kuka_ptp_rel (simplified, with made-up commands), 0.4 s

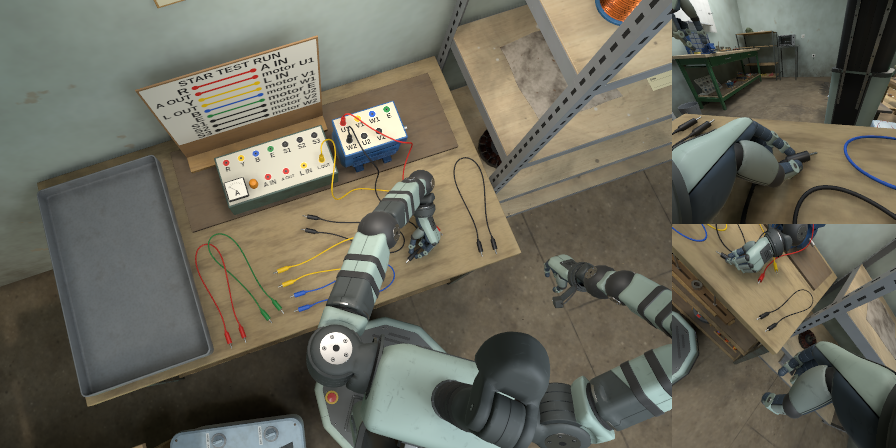R joints 143 35 5 129 16 1 -54, 383 -257 971, -29 -16 -94, 81 49 -33, 17, tips 13 19 104, 12 60 105, 6 36 62, -8 34 55. L joints 75 -2 26 37 -1 -87 -89, 395 70 830, -65 27 -71, 38 92 -1, 1, tips 15 -29 104, 16 -48 105, 5 -37 54, -9 -35 49. Torso joints 813. Base. Camera 79 207 2268, 23 6 -97, 26 -97 0

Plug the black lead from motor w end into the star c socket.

R: PTP_REL {A1 0.12, A2 0.06, A3 -0.08, A4 0.19, A5 0.00, A6 0.14, A7 -0.03}
L: PTP_REL {A1 10.70, A2 3.79, A3 0.98, A4 17.95, A5 -0.11, A6 9.17, A7 1.38}
L: GRIP(0.0)
L: SET_thumb({thumb_x 0.9, thumb_y 3.5, thumb_z 1.4})
L: SET_index({index_x -0.4, index_y -3.0, index_z 1.9})
L: SET_middle({middle_x 0.0, middle_y -1.0, middle_z -1.0})
L: SET_ring({ring_x 0.0, ring_y -0.8, ring_z -1.7})
